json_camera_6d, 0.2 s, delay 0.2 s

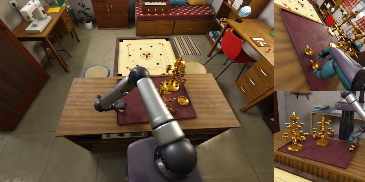R -130 142 976, 11 59 80, 77 -56 31, 41, tips 15 19 124, 23 75 125, 6 75 125, -10 40 66, -22 39 60. Base. Head -6 54. Camera 1716, 0 -58 -81
{"arm": {"position": [-0.130, 0.142, 0.976], "rotation": [-0.633, -0.576, 0.517, 0.766, -0.562, 0.312], "gripper": 0.041, "thumb": [0.015, 0.019, 0.124], "index": [0.023, 0.075, 0.125], "middle": [0.006, 0.075, 0.125], "ring": [-0.010, 0.040, 0.066], "little": [-0.022, 0.039, 0.060]}, "base": [0.000, 0.000, 0.000], "head": [-0.099, 0.951]}

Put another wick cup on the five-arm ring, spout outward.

{"arm": {"position": [-0.130, 0.150, 0.987], "rotation": [-0.634, -0.575, 0.517, 0.765, -0.562, 0.313], "gripper": 0.042, "thumb": [0.015, 0.019, 0.124], "index": [0.023, 0.075, 0.125], "middle": [0.006, 0.076, 0.125], "ring": [-0.010, 0.040, 0.065], "little": [-0.021, 0.039, 0.060]}, "base": [0.000, 0.000, 0.000], "head": [-0.099, 0.950]}
